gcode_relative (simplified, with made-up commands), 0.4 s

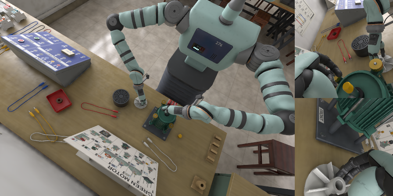R 364 -177 808, -1 -1 -100, 62 78 -1, 27, tips 12 18 105, 20 57 105, 5 57 106. L 416 8 1000, -20 -9 -97, -43 90 0, 25, tips 14 -14 91, 13 -66 91, 5 -37 59. Base. Camera 748 -42 1659, -44 -12 -89, -51 84 15

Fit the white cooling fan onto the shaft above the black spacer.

T1 G91 G1 X-0.6 Y-0.3 Z0.5 A0.0 B0.0 C0.0 S5.9
T1 M100 (thumb) 1.0 9.1 -0.9
T1 M100 (index) 0.4 -4.7 -0.7
T1 M100 (middle) 0.0 -4.8 -0.5
T2 G91 G1 X2.4 Y42.5 Z28.5 A0.5 B-2.1 C2.8 S25.2
T2 M100 (middle) 0.0 -0.6 1.0
